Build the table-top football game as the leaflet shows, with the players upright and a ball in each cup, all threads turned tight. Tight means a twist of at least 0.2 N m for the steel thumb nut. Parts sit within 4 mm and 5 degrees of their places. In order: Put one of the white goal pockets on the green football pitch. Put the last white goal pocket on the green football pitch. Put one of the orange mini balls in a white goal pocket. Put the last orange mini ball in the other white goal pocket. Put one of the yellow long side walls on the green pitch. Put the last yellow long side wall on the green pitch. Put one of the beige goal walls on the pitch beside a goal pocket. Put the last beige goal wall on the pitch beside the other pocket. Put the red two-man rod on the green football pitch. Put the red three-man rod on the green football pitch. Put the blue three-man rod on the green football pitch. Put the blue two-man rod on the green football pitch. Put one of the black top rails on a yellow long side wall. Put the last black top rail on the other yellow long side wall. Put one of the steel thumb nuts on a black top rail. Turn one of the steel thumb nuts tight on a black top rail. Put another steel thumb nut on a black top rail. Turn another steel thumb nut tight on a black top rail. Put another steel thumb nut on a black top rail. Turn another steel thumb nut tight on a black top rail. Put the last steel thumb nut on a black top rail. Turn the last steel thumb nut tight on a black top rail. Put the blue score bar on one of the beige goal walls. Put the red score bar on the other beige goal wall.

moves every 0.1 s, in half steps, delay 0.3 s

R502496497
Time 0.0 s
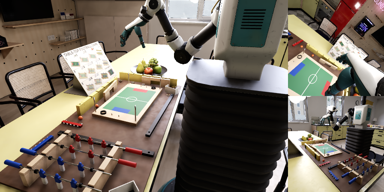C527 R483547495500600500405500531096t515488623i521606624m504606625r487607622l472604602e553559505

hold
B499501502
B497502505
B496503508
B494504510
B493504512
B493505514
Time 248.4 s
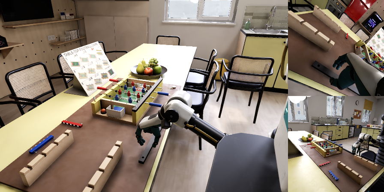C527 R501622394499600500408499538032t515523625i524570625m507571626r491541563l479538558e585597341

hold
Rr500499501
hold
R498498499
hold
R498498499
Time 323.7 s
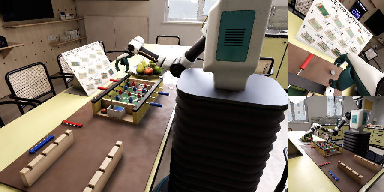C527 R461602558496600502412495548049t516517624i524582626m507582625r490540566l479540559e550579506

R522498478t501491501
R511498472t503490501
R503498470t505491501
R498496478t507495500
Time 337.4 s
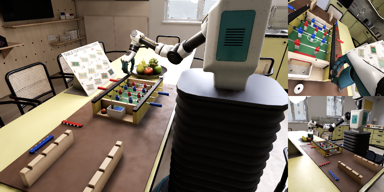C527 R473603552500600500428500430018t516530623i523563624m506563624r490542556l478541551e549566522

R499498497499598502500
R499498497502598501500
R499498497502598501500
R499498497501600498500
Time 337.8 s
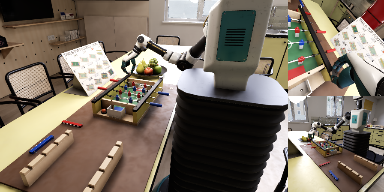C527 R473603552501600500401501488017t515530624i524562625m506563624r490543556l478541551e561577518

R499498497501598498500
R499498497501598498500
R499498497501600498500
R501498498501598498500
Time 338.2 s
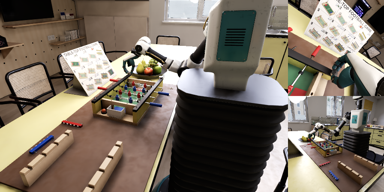C527 R473603552500600499416500554017t514530623i524562625m506563624r490543556l478541551e558584504

R501498498501598498500t505516495
R501498498501598498500
R501496498501592498500
R501496498501576498500
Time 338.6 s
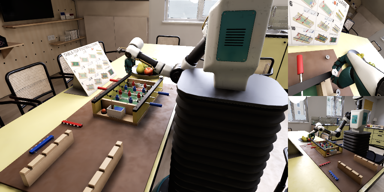C527 R473603552499600499461501592017t514530623i524562625m506563624r490543556l478541551e546584491

R501496498501550498500
hold
hold
Rt507516495m500492497
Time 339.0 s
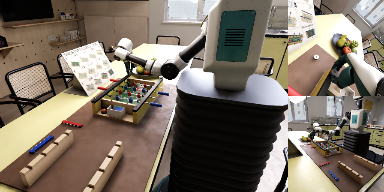C527 R473603552499600500531500595017t513531623i524562625m506563624r490543556l478541551e533576489

hold
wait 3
R503498499t508516495
hold
hold
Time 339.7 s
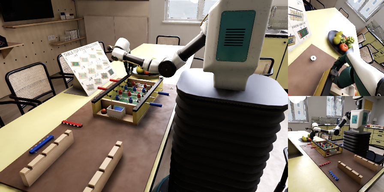C527 R473603552500600500539500592017t514531623i524562625m507563624r490543556l478541551e531574489

R501498498t506514496i499495498m499493497
Rt502506499i499498499m500497499
Rt500499500i500501500m500501500
Rt500497500i500503500m501503500
Rt500496500i500505500m500505500
hold
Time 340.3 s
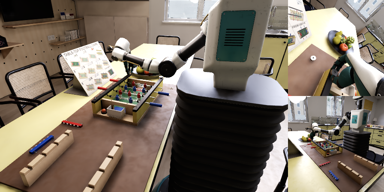C527 R473603552500600500539500592017t515530624i524562625m506563624r490543556l478541551e531574489

Ri500503500
Rt500499500i500502500r500500503l501498503
Rm500501501r500497506l501498505
R502494497500482500500t501499501i500501501r500499504l500499504
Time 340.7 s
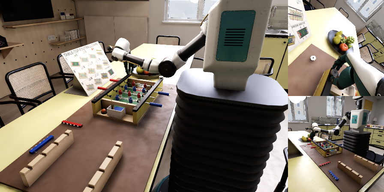C527 R473603552500600500539500592026t514526624i524567625m506568624r490543556l478541551e531574490

R500494496500458500500i500501501r500497504l500500502
R502496497500434500500t501499500m500501500r500498503l500500502
R504496497500422500500r500499503
R503496499500422500500r500500502
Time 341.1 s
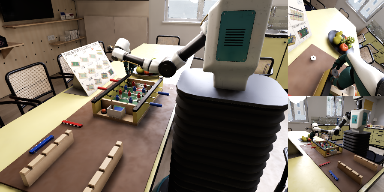C527 R473603552500600500536500593029t514525624i524569625m506569625r490541561l478539555e531575489

R501498498500432500500t500503500i500495500m500496500r500501502l501500503
R501498498500458500500t500504500i500494500m500495500
R501498498500482500500i500493500m500495500
Rt500504500i500493500m500495500
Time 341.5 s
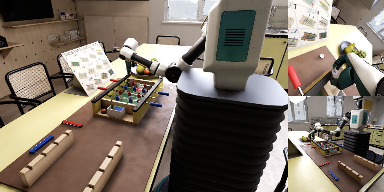C527 R473603552500600500493500600030t515524624i524570626m506570625r490540564l478539557e542582490

Ri500495499m500495500
Rt500499500i499499499m500495500
Rt501508498i498493498m500496498l500500499
Rt502521493i498487496m499492495r500500497l500500497
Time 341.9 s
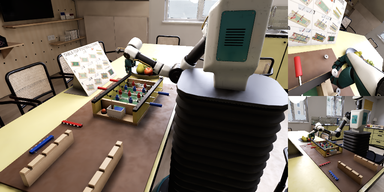C527 R473603552501600500468500595021t515527624i524564626m506565625r490540566l479539560e546584491

Rt503530488i497482494m499487493
R502496497502510501500t503524492i497485495m499490496r500500497l501500497
R502496497502524501500t503521493i497487495m500491496r500500497l501501498
R501496498500536500500t504524492i497485495m500489496l501501498
R503496499498544499500t505527490i497484494m500487494r500500497l500500498
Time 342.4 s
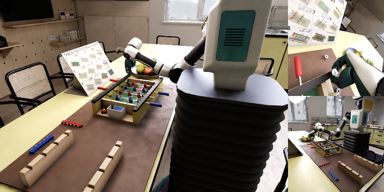C527 R473603552500600500468500595016t515529624i525561626m506561625r490540564l479539558e546584491

R504496497500548500500t507530488i497483493m499486493l500500498
R502496497500548500500r500501497l500500498
R502496497501548498500t510530488i496483493l500501498
R502496497501548498500r500501498l500501498
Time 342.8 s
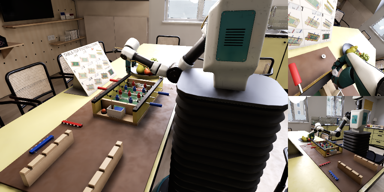C527 R473603552500600500489500599016t512530624i525560626m506562625r490540560l479540555e541582490

R502494497500544500500
R504494497500536500500t512530488r500501499l500501499
R504496497500524500500
hold
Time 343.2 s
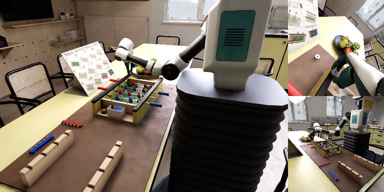C527 R473603552500600500523500597014t510531623i526560625m505562625r490541558l478541552e534577489

Rt514530487i495483493r499501499
hold
hold
Rt509519494i498489496m501492497
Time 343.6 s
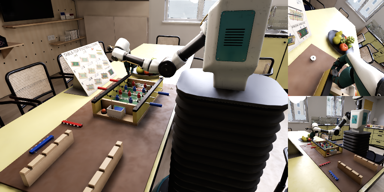C527 R473603552500600500540500592014t510531623i525560625m505562625r490542557l478542551e531574489

Rt501503499i500497499m500499499
Rt499498500i500501500m500502500
Rt500496500i500503500m499504500
Rt501493500i500509499m500507500r500499502l500499501
Rt504494500i500509499m501507500l500500503
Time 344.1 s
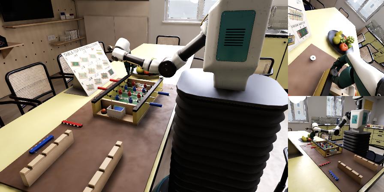C527 R473603552500600500539500592017t510530623i525561626m505562625r490543556l478542551e531574489

Rt504497501i499506500m501504501r500498506l500499504
Rt503500501r500499504l501498506
R499494497500492500500i499499500
R499494497500470500500t501501500r500500502l500500502
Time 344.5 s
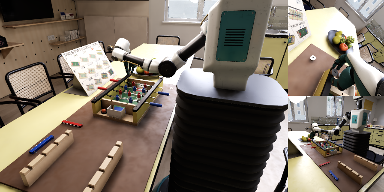C527 R473603552500600500540500592030t511524623i525569625m505569625r490542558l478541552e531574489

R500496496500446500500m501500500r500500502l500500502
R505496496500426500500r500500502
R504496497500420500500r500500502
R503496499500426500500r500500502
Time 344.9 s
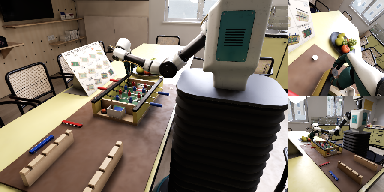C527 R472603552500600500527500596031t514524624i524570625m506570626r490540562l478540558e532575489

R500498500502444501500t500504500i500496500m500494500r500500502l501499500
R498498499502470501500
Rt500504500i500496500m500494499
Rt500504500i500496500m500494499
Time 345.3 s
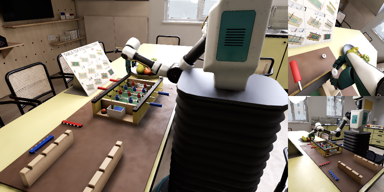C527 R473603552501600500476500597030t515524624i524570625m507570626r490540565l478540559e543583490

R502496497t500499500i500496500m500495500
Ri500496500m499500500
Ri500496500
Ri500496500m500501499
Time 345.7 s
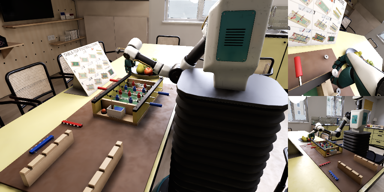C527 R473603552500600500468500595021t515528624i524564625m507563625r490540566l479539559e546584491

Rt501510498i499497499m500494498r500500499
Rt502519495i498493497m500489496r500500497l501501498
Rt502523493i498490496m499487496
Rm499488495r500500497l501500497
R501496498500504500500i498490496r500500497l500500498
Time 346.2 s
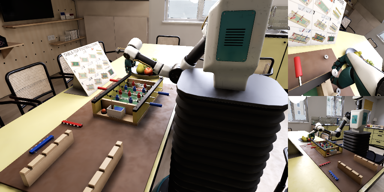C527 R473603552500600500468500595018t515529624i524561625m506563625r490540565l479539559e546584491

R501496498500516500500m500488495l500500498
R501496498500530500500r500500497l500500498
R502496497500540500500
R504496497500546500500t504524491i498489496m500486494r500501497l501501498
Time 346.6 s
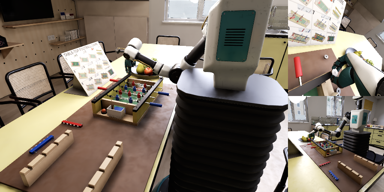C527 R473603552500600500470500595016t515530624i524560625m505562625r490540562l479539556e545584491

R504496497500548500500t506527490i498488496m500484493l501501498
R504496497500548500500t507529488i497486495m499483492r500501498l500501498
R504494497500548500500t509529488i497487495r500501498
R504494497500546500500m499482491l500501499
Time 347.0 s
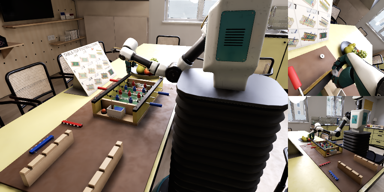C527 R472603552500600500493500600015t512530624i524560624m506562625r490540559l479540554e540581489

R505494498500542500500t512528489r500501499l500501499
R505494498500532500500
R504494497501518498500
Rt514528488r499501499
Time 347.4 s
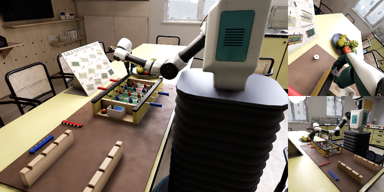C527 R472603552500600500526500597013t508532623i525559624m505562625r490541557l478541552e534577489

hold
Rt516529488i496487495m499481491
Rt514524491i496489496m499484492
Rt506511497i498495498m499493497
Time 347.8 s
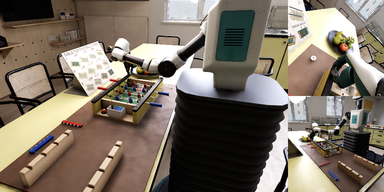C527 R472603552500600500539499592014t508532623i525559624m507563625r490542556l478542551e531574489

Rt499500500i500501500m499500500
Rt499497500i500503500m500502500
Rt500495500i500505500m500504500
Rt503493500i500507500m500507499r500499504l501498502
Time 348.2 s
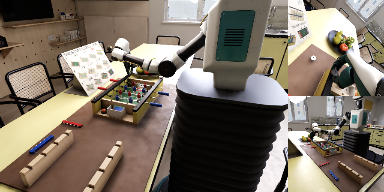C527 R472603552500600500539499592015t509531623i526559625m506563626r490543556l478542551e531574489

Rt505495501i498508500m500505500r500499503l501497503
Rt505497501i498505501r500498507l500499504
R501496498499498502500r500499504l500499504
R501496498499480502500t502500500
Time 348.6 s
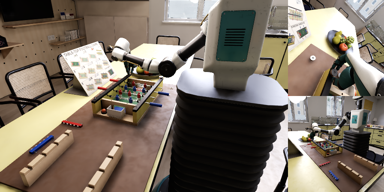C527 R473603552501600500540500592027t510525623i526567625m506569625r490542558l479540552e531574489

R502496497500458500500r500500502
R502496497500436500500r500500502l501500502
R502496497500422500500r500500502
R501496498500424500500r500500502l501500502
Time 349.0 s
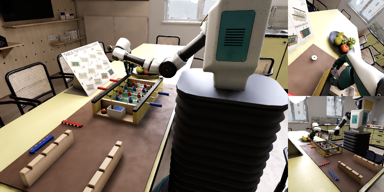C527 R473603552500600500535500594032t514523624i524570626m507570626r490541562l478539556e532575489

R501498498502434501500t501503501i500495500m500495500
R501498498502456501500t501504501i500494500m500494500l500500501
R501498498t501505500i500493499m500494499
Rt500506500i500493500m500494500
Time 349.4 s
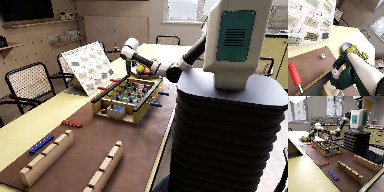C527 R473603552501600500481500598031t514524624i524570626m507570626r490540565l479539559e542582490

Rt500501500i500494500m500494500
Rt500502500i500499500m500499500
Rt501512496i499496498m499496497r500500499l500501499
Rt503525492i498490496m499491495r500500497l501501498
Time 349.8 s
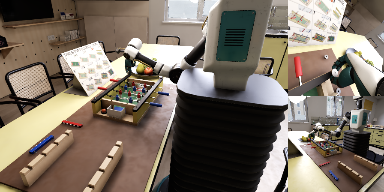C527 R473603552500600500468500595020t515527625i524562626m507563626r490540566l479539559e546584491

R502496497t504534486i497485494m499485493l501501497
R501496498500510500500i497485494r500500497
R503496499500524500500t502526490i497486495m500487494r500500497l501500498
R503494499500536500500t501522492i498489496m500489495l500500498
R503494499500542500500r500500497l500500498
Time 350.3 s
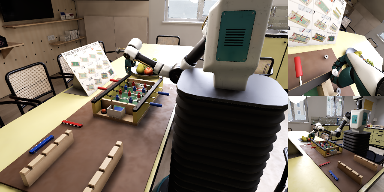C527 R473603552500600500468500595016t516530624i524561625m506562625r490541563l479540557e546584491

R504496497500546500500t502525491i498488496m499487495l500500498
R504494497501548498500t505528489i498487495m499484493r500501497l500501498
R505494498501550498500t507531487i497486495m498482492l500501498
R505496498500548500500i497487495r500501498l500501498
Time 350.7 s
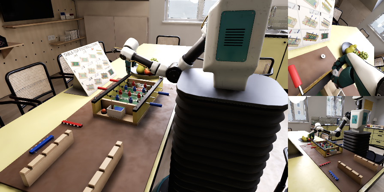C527 R472603552500600500489500599016t514530624i524560625m507563625r490540560l479540555e541582490

R506496497500544500500t510531487m498481491r500501498
R506494497500538500500l500501499
R506494497499526497500
Rt514530488r500501499
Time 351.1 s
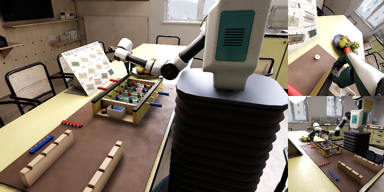C527 R472603552499600500525500597014t509532623i524558625m505563625r490541557l478541552e534577489

R506494497
R506494497500502500500t516530488
hold
Rt510519494i497492497m499488495
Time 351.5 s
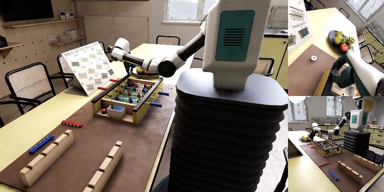C527 R472603552500600500539500592014t508532623i525558625m507563625r490543556l478542551e531574489

Rt501503499i499499499m500498499
Rt499498500i500502500m500502500
Rt499496500i500503500m500503500
Rt501493500i500508500m500507500r500499502l500499501
Rt504490501i499512500m500508500l500500503
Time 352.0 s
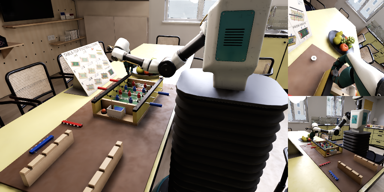C527 R472603552500600500539500592016t508531623i525559625m507565626r490543556l478542551e531574489

Rt505493501i499511500m500505500r500498506l500499504
Rt505497500i499505500r500499504l501497504
Rt503500500i499500500r500498504l501498505
Rt502501500r500500505
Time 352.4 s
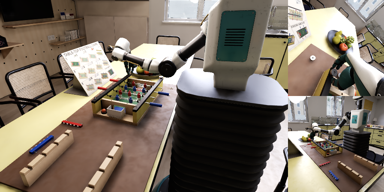C527 R473603552500600500540500592034t510522624i525570625m507572626r490542558l478541553e531574489

R501490498
R501478498r500500502l500500502
R501466498r500500501
R502462497
